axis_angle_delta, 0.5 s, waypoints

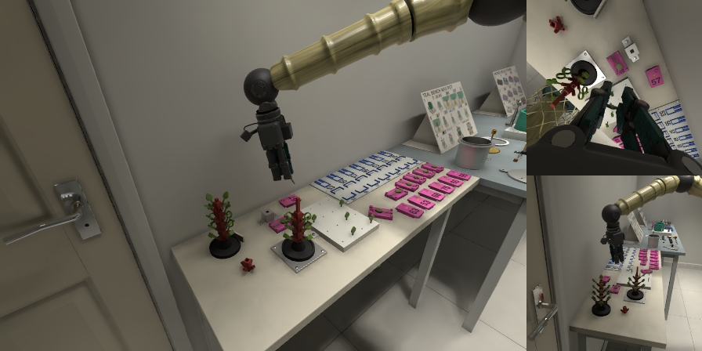R 874 65 193, -15 -12 -98, 62 -79 0, 20. Camera 400 473 506, 72 -52 -46, -61 -79 -7

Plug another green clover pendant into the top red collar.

position: -2.9 5.1 -1.7; rotation: -0.08 0.21 -0.97 40.3; gripper: 0.0
